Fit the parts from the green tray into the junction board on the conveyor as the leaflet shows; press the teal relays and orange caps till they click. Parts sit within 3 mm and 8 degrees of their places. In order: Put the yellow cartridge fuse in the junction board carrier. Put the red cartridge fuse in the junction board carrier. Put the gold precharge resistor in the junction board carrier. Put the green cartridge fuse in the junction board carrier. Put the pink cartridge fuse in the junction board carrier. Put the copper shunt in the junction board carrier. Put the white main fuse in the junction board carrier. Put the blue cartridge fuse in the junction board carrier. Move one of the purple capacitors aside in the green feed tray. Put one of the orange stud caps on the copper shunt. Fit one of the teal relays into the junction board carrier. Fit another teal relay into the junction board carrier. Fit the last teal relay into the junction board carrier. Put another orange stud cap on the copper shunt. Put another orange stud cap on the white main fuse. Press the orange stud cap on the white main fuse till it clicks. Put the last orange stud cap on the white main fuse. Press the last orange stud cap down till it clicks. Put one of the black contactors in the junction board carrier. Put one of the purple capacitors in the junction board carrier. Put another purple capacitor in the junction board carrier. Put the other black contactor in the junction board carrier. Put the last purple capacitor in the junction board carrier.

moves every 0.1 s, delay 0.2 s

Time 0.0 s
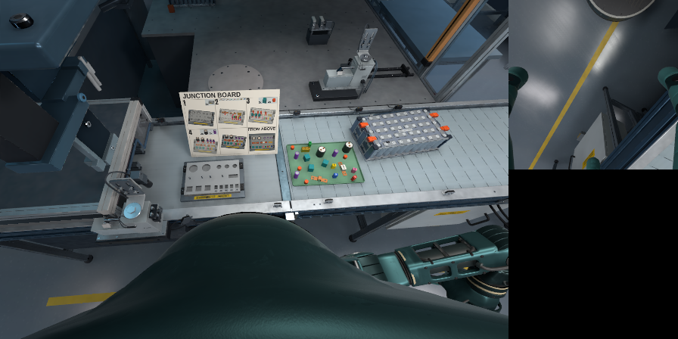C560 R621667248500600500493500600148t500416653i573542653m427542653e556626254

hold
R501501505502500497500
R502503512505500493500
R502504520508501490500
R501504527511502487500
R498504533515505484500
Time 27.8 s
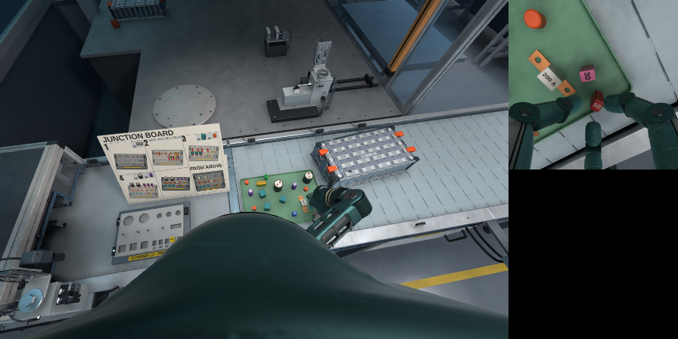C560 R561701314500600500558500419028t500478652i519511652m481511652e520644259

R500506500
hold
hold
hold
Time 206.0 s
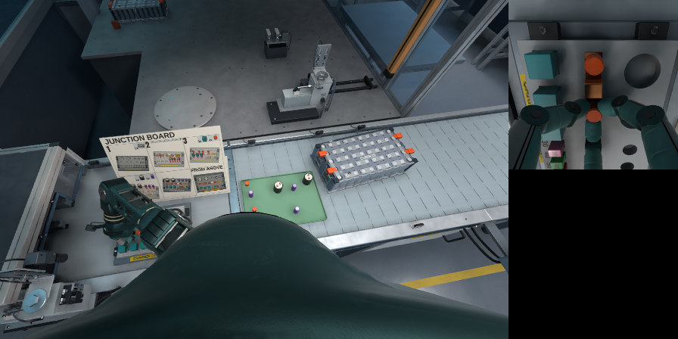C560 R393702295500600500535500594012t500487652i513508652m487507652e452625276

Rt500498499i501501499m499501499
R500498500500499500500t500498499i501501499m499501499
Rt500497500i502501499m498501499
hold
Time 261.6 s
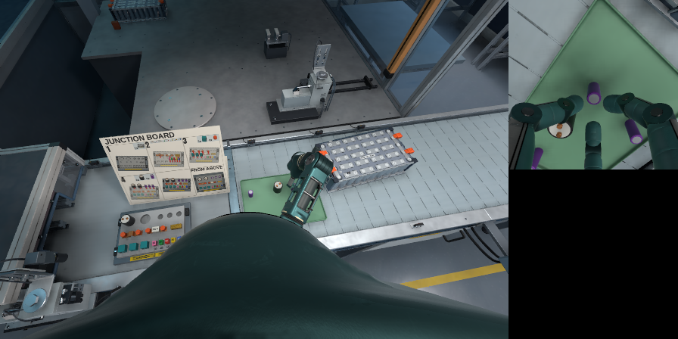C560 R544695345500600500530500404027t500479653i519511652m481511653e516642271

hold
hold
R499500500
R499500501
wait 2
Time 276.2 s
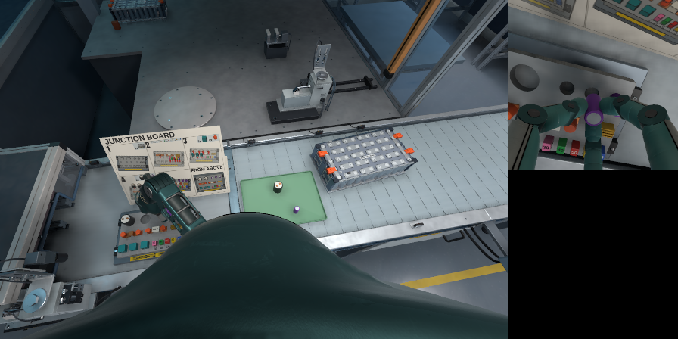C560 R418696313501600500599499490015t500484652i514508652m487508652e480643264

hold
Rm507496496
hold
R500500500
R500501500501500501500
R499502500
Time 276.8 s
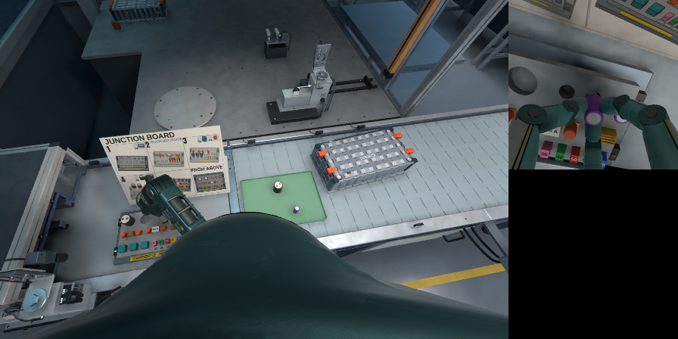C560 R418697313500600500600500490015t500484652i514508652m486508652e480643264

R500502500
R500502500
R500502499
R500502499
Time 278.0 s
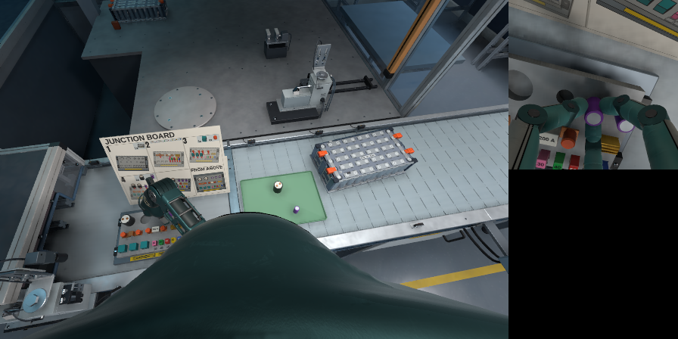C560 R417701313500600501599500490015t500484652i514508652m486508652e481644263

hold
Rt500505498i494496497m506497498
R500501500500499500500t500502499i498499499m502499499
Rt500499500i501500500m499500500
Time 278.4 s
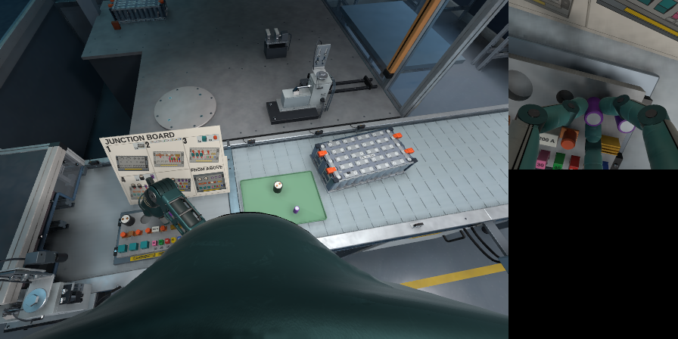C560 R417701313500600501600501490015t500484652i514508652m486508652e481644263

Rt500498500i501501500m499501500
R500500500t500498500i502501500m498501500
R500498501t500498500i502501500m498501500
R501491501500501500500t500494500i505503500m495503500
R503483501500502500500t500489500i509505500m491505500
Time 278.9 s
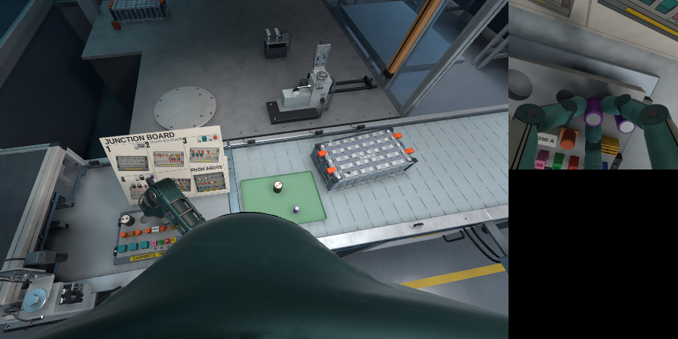C560 R417701313500600501600500491020t500482652i516509652m484509652e481644263

R512480503500505500500t500489500i509505500m491505500
R523482506500509500500t500493500m493504500
R535488510500514500500
R545495513499518499500
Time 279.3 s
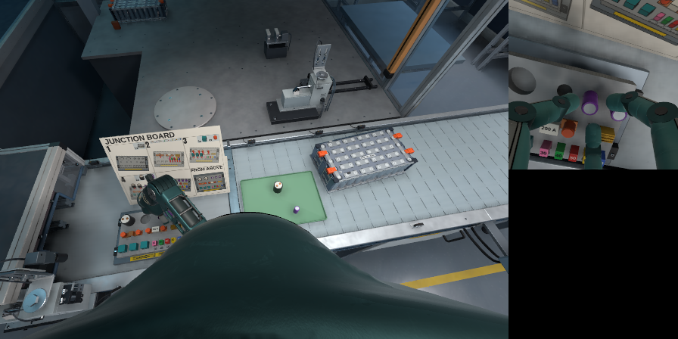C560 R423694315499600501599501483042t500470652i525515652m475514652e484645262

R553499515499521499500
R558500517500523500500
R560500517500524500500
R560500517500524499500
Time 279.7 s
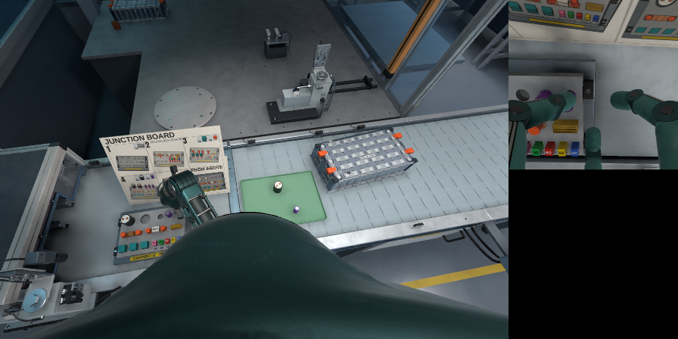C560 R441692320499600500591501458044t500469652i526515652m474515652e493647256

R560500517500524499500
R561501518500524499500
R561500519500524499500
R561501518500524499500
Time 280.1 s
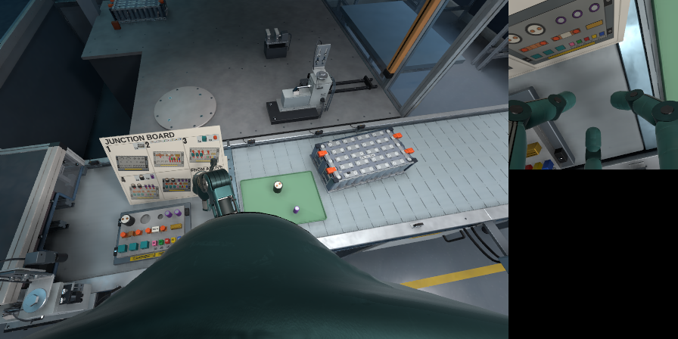C560 R468692327499600500570501429044t500469652i526515652m474515652e498648252

R561501518500524499500
R559500517500523498500
R555499516500522498500
R551500515500520499500
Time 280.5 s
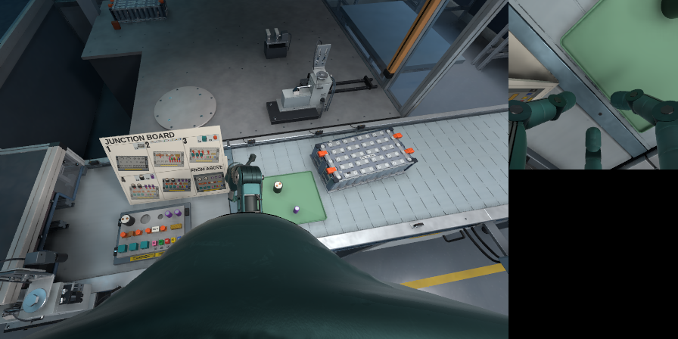C560 R494692335499600500540500408044t500469652i526515652m474515652e500648254

R545501514500518499500
R538501512500515499500
R532500510501513499500
R527501508500511499500
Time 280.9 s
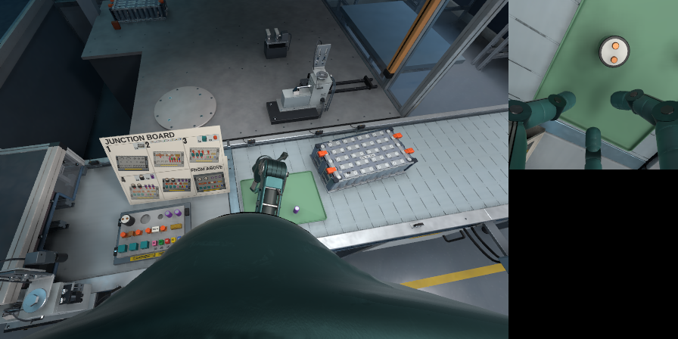C560 R515693340499600499512500401044t500469652i526515652m474515652e504646261

R519503506500508499500
R513505504500505499500
R507503502
hold
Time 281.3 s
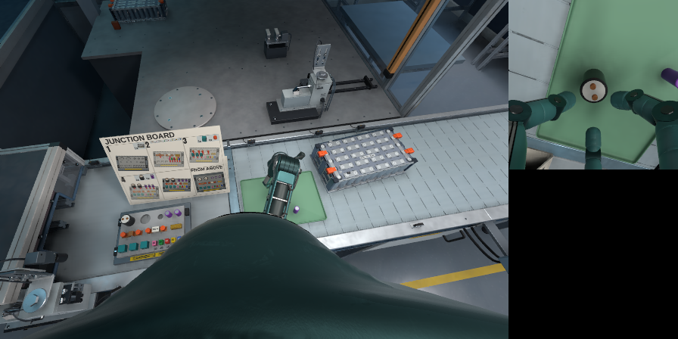C560 R526694343500600500498500400044t500469652i526515652m474515652e506645264

hold
hold
R499508501500497500500
R498517501500495500500
R499520501
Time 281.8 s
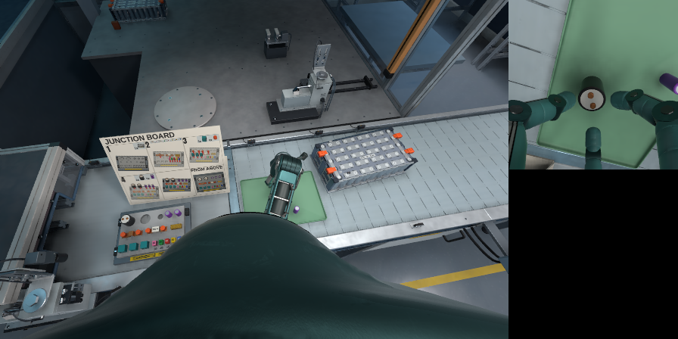C560 R527695344500600500498500400044t500469652i526515652m474515652e506645264

R499520500501499500500
R500516500
R501511499
R501505500
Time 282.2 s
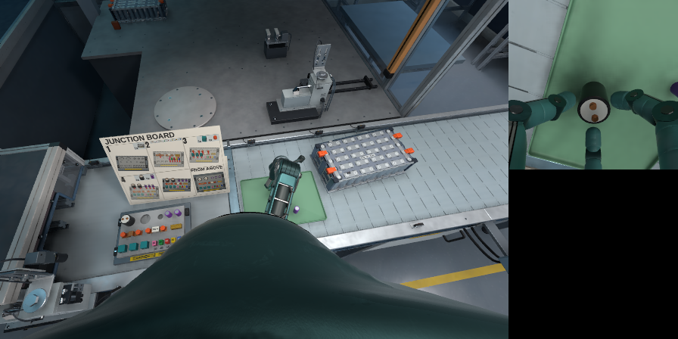C560 R526704344500600500501500400044t500469652i526515652m474515652e506646263

hold
hold
hold
Rt500505500i496498500m504498500
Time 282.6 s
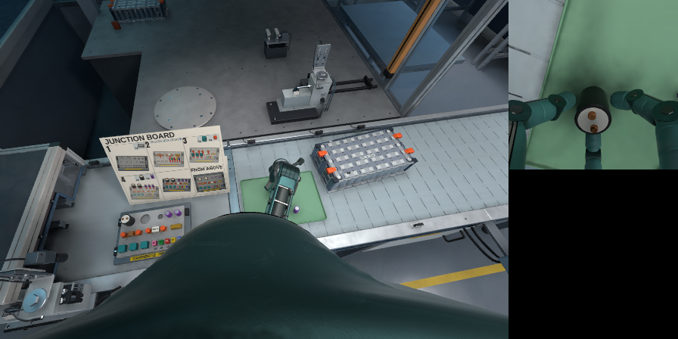C560 R526705344500600500501500400044t500469652i526515652m474515652e506646263

hold
Rt500505500i496498500m504498500
Rt500505500i496498500m504498500
Rt500501500i496498500m504498500
Rt500502499i497498499m502499499
Rt500507497i491495496m508495496
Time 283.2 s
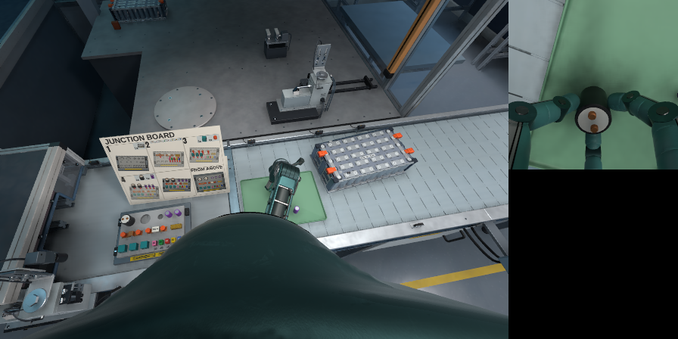C560 R526705344500600500501500400035t500474653i522513653m478513653e506646263

Rt500513495i485492493m514492493
R499496500t500514494i484491492m516491492
R499487500
R499477500500499500500
R498470499500498500500
R488469497500493500500i484491492
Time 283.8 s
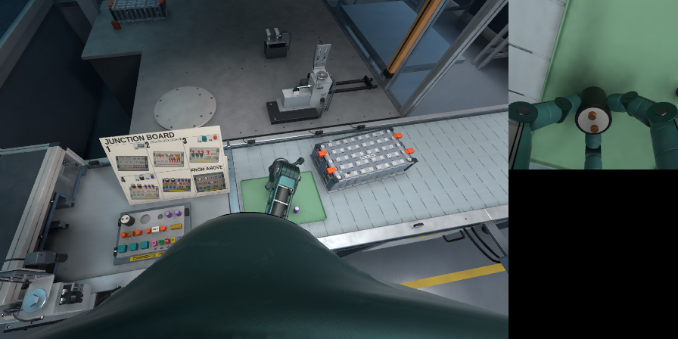C560 R526700344500600500502500400032t500476652i521512652m479512652e506646263

R473473493499485500500
R459482489499477500500
R450492487500471500500
R444498485500468500500
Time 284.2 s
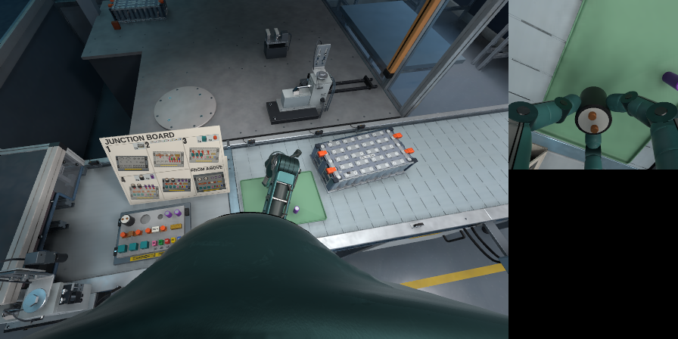C560 R515689341500600500522500403032t500476652i521512652m479512652e504646261

R442500484500467500500
R442500484499466501500
R442500485499466501500
R441500485500466501500
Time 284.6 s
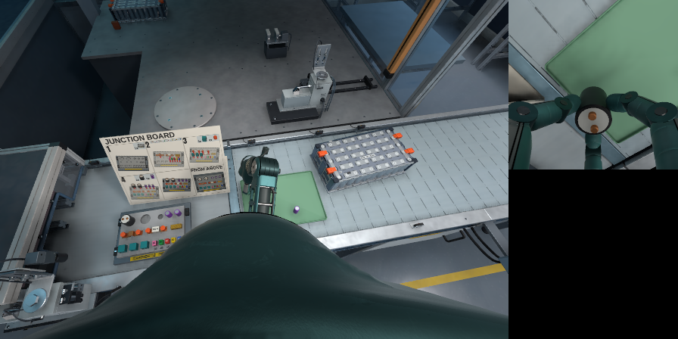C560 R494688336501600501561500421032t500476652i521512652m479512652e500647257

R441500484500466501500
R441500484499467501500
R441500485499467501500
R441500485499466501500
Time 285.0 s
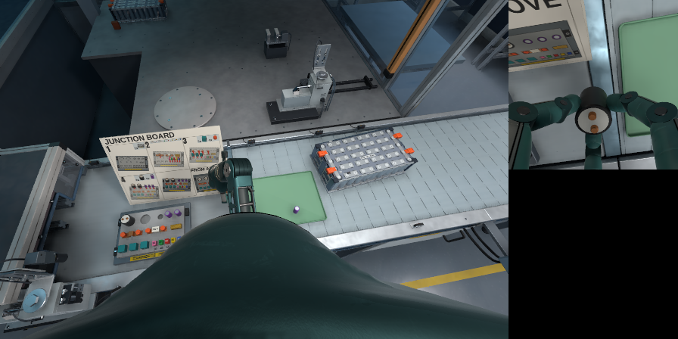C560 R469688329501600501592499460032t500476652i521512652m479512652e496647259

R442500485499466501500
R441500484499466501500
R441500484499467501500
R441499485500467501500
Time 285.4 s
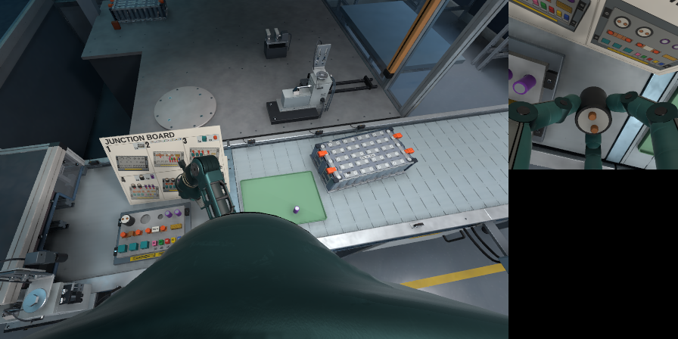C560 R444689322501600500599499510032t500476652i521512652m479512652e487644267

R442499485500467501500
R445499485499468501500
R449499486499471501500
R454500488499474501500
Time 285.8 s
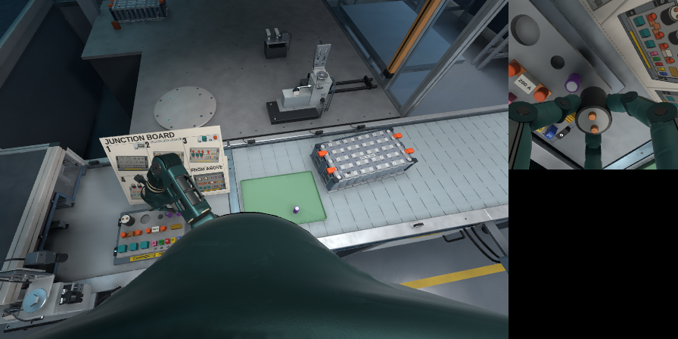C560 R416689315501600500579499561032t500476652i521512652m479512652e472637276

R461502490500478501500
R469506492500482501500
R478512494500487500500
R486515497500492500500
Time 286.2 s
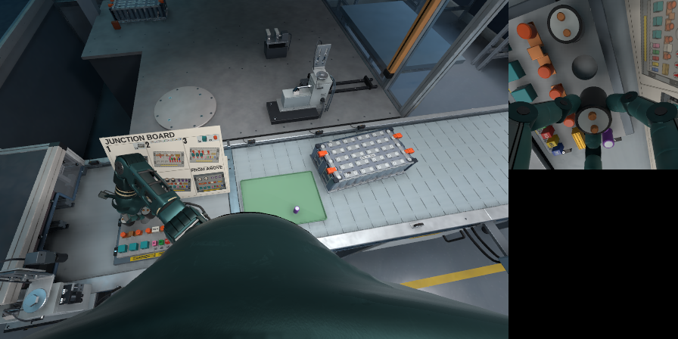C560 R400690311500600500556500583032t500476652i521512652m479512652e457626281

R494514499500496501500
R499510500
hold
hold
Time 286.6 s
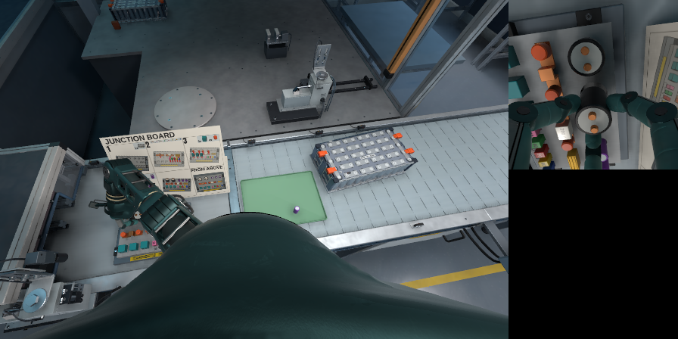C560 R395696309500600500547500588032t500476652i521512652m479512652e452620284

hold
hold
hold
hold
R501499499
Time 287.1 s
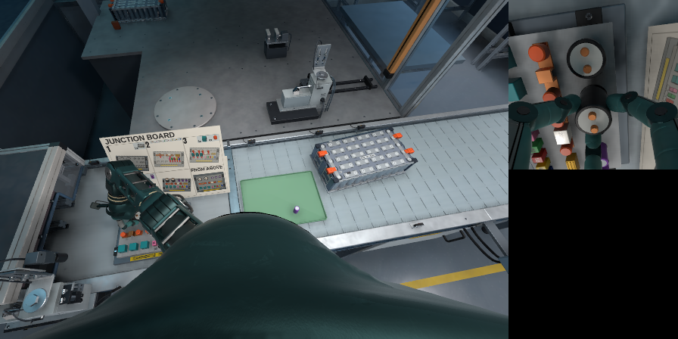C560 R394697309500600500547500588032t500476652i521512652m479512652e452620284

hold
hold
hold
R499500500
R499501501
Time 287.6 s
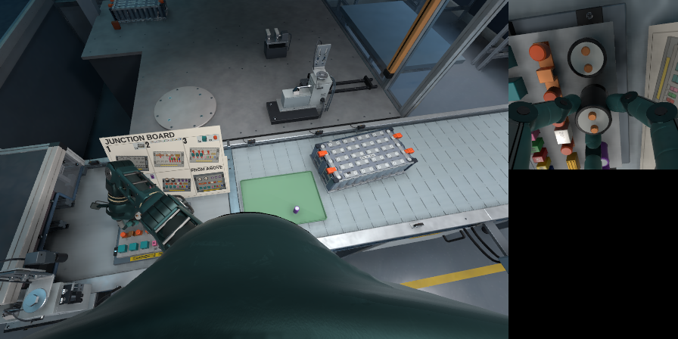C560 R395696309500600500547500588032t500476652i521512652m479512652e452621284

R499501501
hold
R500500500
R500501500
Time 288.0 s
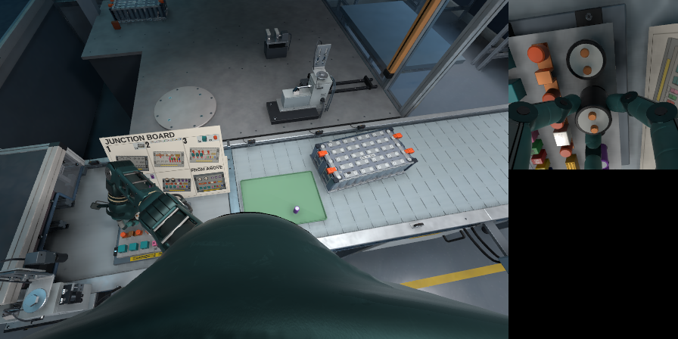C560 R394697309500600500547500588032t500476652i521512652m479512652e451620284

R501501500
R501501500
R501502500
R500503500
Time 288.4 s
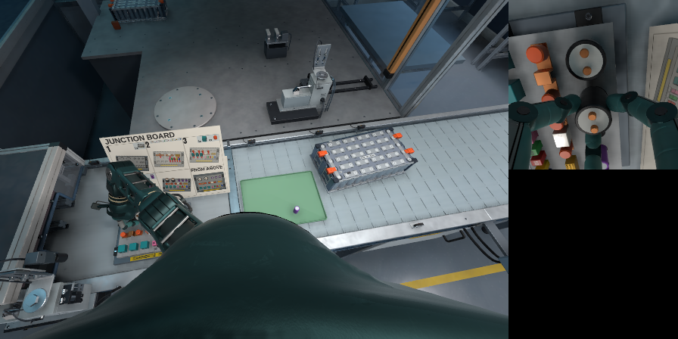C560 R394698309500600500547500588032t500476652i521512652m479512652e451620284

R500503500
R500504500
R500505500
R500503500
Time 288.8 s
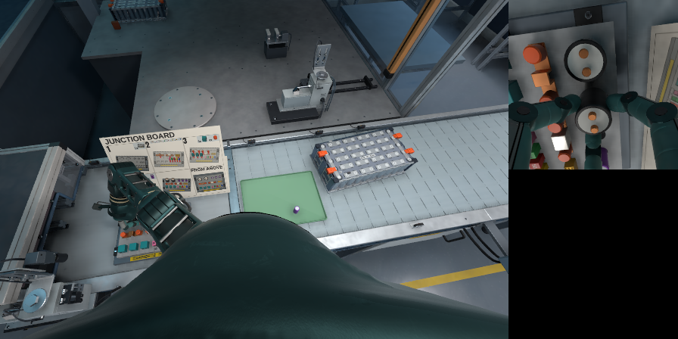C560 R394700309500600500547500588032t500476652i521512652m479512652e450619285

R500501500
hold
hold
Rt500506498i492495497m508495497
Rt500499500i499500500m501500500
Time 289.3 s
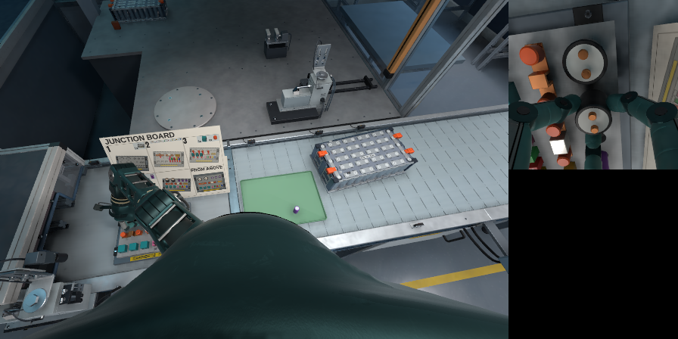C560 R394700309500600500547500588033t500476652i522512652m479512652e450618286

R500500500500499500500i501500500m499500500
R500501499t500499500i501501500m499501500
R500500499t500498500i502501500m498501500
R500499499t500497500i502501500m498501500
R500495500500501500500t500496500i503502500m497502500
R500491500m498501500
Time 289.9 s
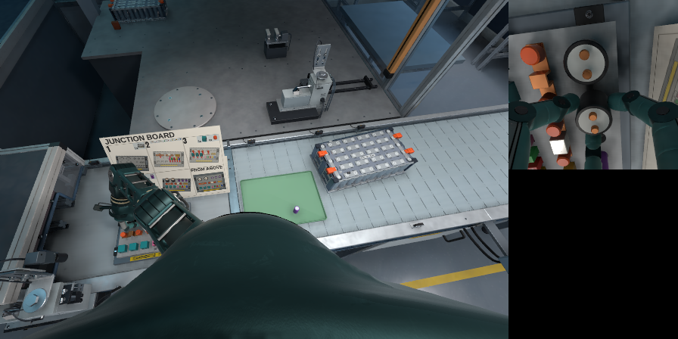C560 R394700309500600500546500589038t500473652i524514653m476514652e450618285

R501488500t500498500m498501500
R501487500
R500488501t500499500
R500491500
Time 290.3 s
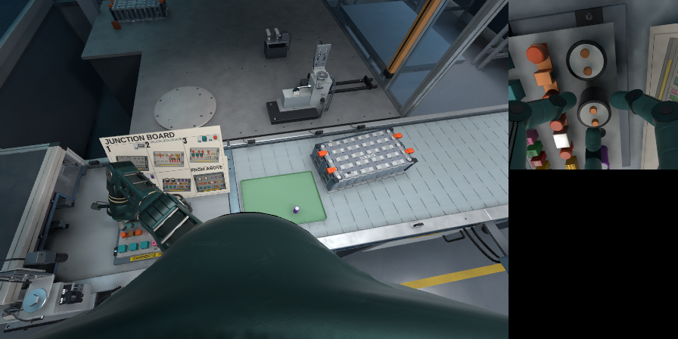C560 R394696309500600500547500588044t500470652i526515653m474515652e452621284

hold
R500499500
hold
hold
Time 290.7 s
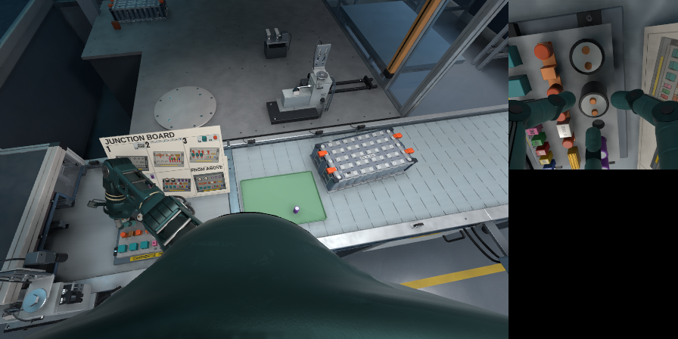C560 R394693309500600500547500588045t500469652i527515653m474515652e452622283

R507499504499504499500t500503500i497498500m502499500
R516497509499507499500t500505500i495497500m504498500
R524497512499510499500
R529497513499513499500t500505500i495497500m504498500
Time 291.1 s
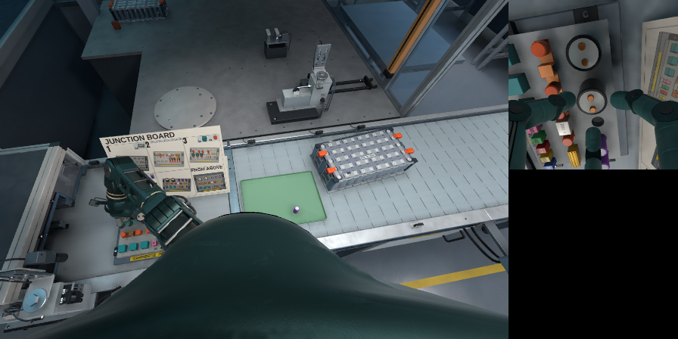C560 R398693311501600499552500586040t500472652i524514653m475514652e455624284

R536497515499516499500t500505500i496498500m504498500
R542498517499518500500m504498500
R549499517500521500500t500503499i495497498m505497498
R554500516500523499500t500501500i499500500m501499500
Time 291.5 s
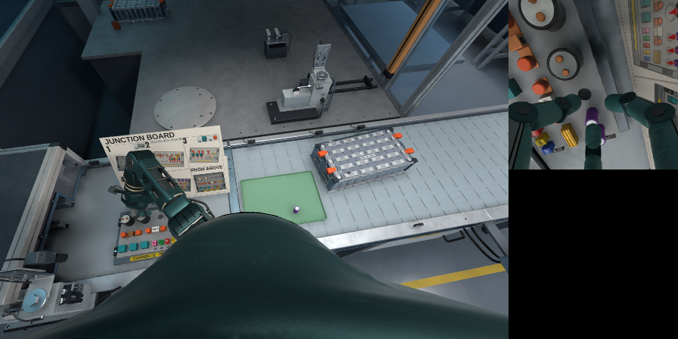C560 R412691318501600498570501572029t500478652i520511653m479512652e467632281

R557500514500525499500
R559501513501526499500
R560502510501527499500
R560503508501527499500
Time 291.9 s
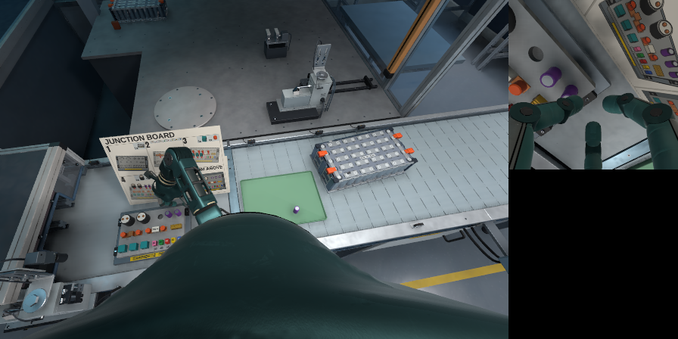C560 R440691324500600498593501536027t500479652i518511653m481511652e483641274

R560503507501527499500
R561503505500528499500
R561504503500528499500
R561504502501529499500
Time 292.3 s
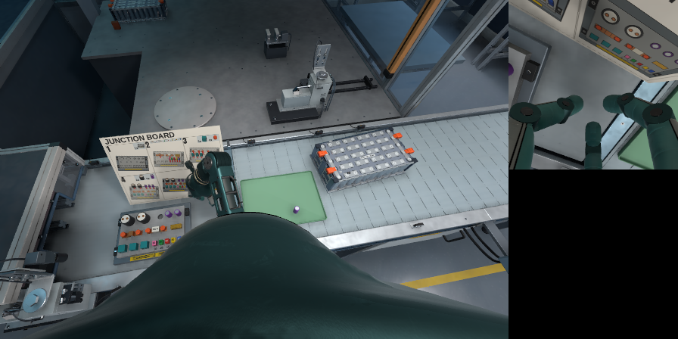C560 R467692327499600498600501495027t500479652i519511653m481511652e495646264

R561503500501529499500
R560502498500529498500
R560502497500530498500
R560502496500530498500
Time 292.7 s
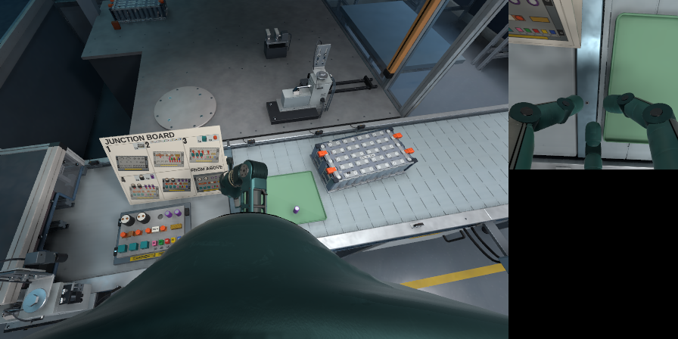C560 R490693327499600499591500458027t500479652i519511653m481511652e501647255

R560502495500530498500
R558501494500529498500
R553501493500527499500
R548501493500525499500
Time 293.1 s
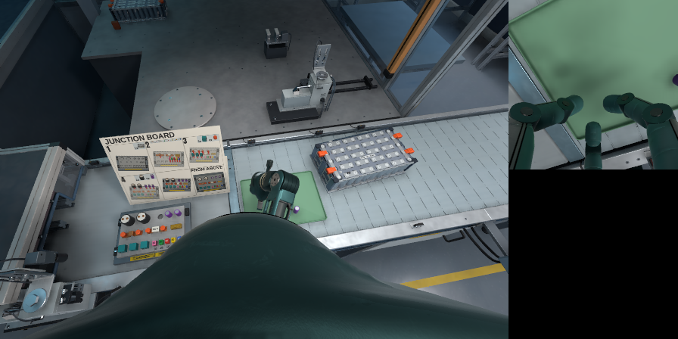C560 R515694324499600499563500423027t500479652i519511653m481511652e503648251

R543501493500522498500
R538500494500519498500
R531500495500516499500
R526501496500514499500
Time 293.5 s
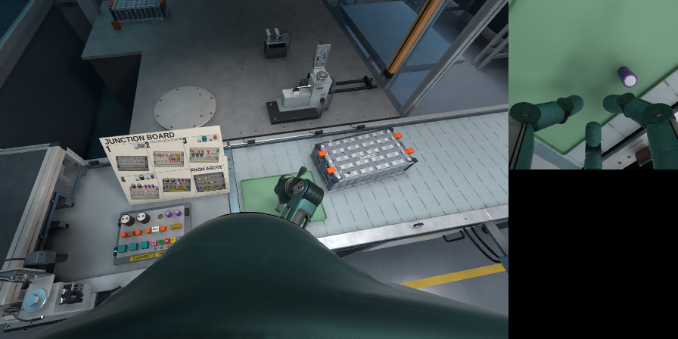C560 R534694321499600500534500406027t500479652i519511653m481511652e504648250

R519502496500510499500
R513503497500507499500
R507502498500504499500
hold
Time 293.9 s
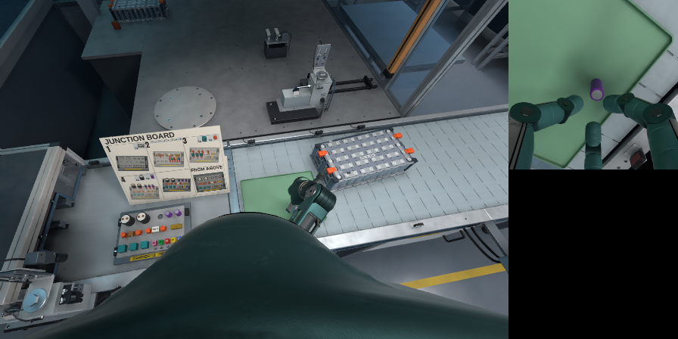C560 R543695319500600500518500402027t500479652i519511653m481511652e506648251

hold
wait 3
R499500501
hold
hold
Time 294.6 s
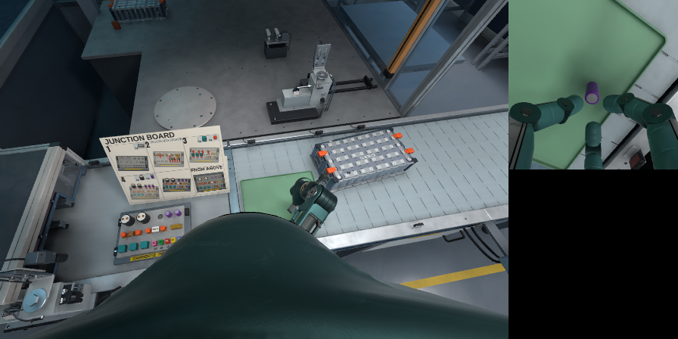C560 R544695319500600500517500401027t500479652i519511653m481511652e506648251

hold
R500508500
R500516500
R500519500
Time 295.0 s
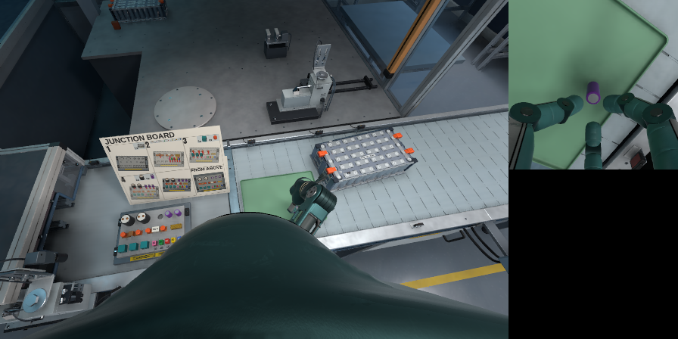C560 R544696319501600500517500401027t500479652i519511653m481511652e506648251

R500519500
R500516500
R500511500
R500505500
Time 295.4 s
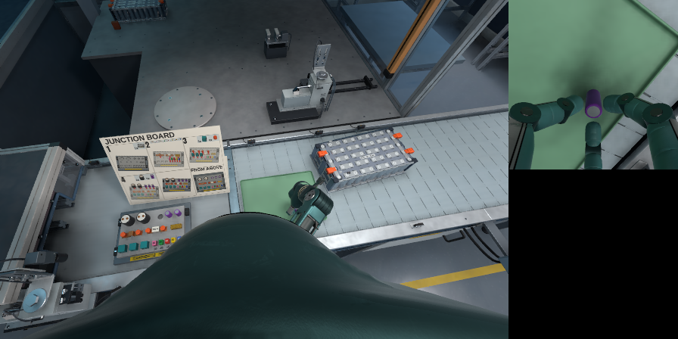C560 R544704319500600500517500401027t500479652i519511653m481511652e505648250

hold
hold
R500500500t500502500i497499500m502499500
Rt500505500i496497500m504498500
Ri495497500
